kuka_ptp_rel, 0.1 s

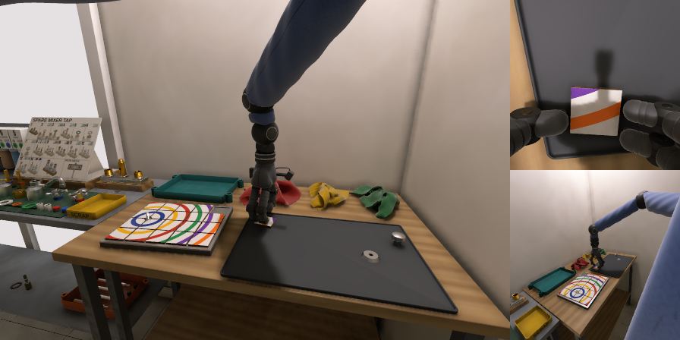R joints 108 32 -125 98 -63 11 -38, 801 -215 31, 0 0 -100, -98 -20 0, 50, tips 0 -37 161, 15 36 162, -15 36 162. Torso joints 633. Base. Camera 225 -571 390, 79 54 -29, 56 -83 -1

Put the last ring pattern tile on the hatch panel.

PTP_REL {A1 -0.32, A2 -0.05, A3 -0.04, A4 -0.16, A5 0.17, A6 -0.21, A7 -0.07}
GRIP(49.8)
